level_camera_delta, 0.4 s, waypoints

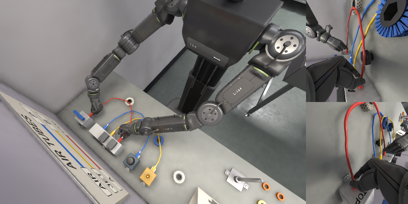R -375 806 341, -63 67 -38, 75 41 -53, 0, tips 15 29 105, 14 46 106, 5 38 53, -8 36 47, -19 35 42. L -183 804 191, -50 68 -53, 72 0 -69, 0, tips 18 -29 105, 14 -44 106, 5 -38 53, -8 -36 47, -18 -35 42. Base. Camera 851, -1 89 46, 100 1 0

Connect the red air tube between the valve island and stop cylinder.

R498500500499500501500t499521492i503479490m500500500r500500501l500500500 L503502497499499500500t497479492i504520491m500500500r500501501l500500500 B500500500
